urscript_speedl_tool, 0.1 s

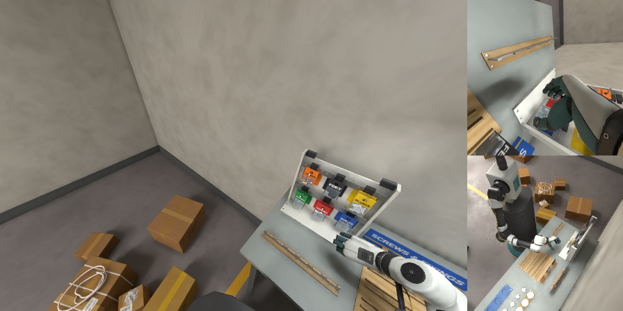R 438 637 258, 44 75 50, -85 18 49, 59, tips 15 10 124, 21 84 125, 4 84 125, -12 84 121, -28 87 110. Base. Camera 751, 0 60 80, 100 0 0

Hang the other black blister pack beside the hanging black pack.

speedl(in_tool([0.099, -0.212, 0.012, 0.00, 0.00, 0.00]), a=5)
rq_move(98)
set_thumb([0.000, 0.000, 0.000])
set_index([0.000, 0.000, 0.000])
set_middle([0.000, 0.000, 0.000])
set_ring([0.000, 0.000, 0.000])
set_little([0.000, 0.000, 0.000])
set_base([0.000, 0.000, 0.00])
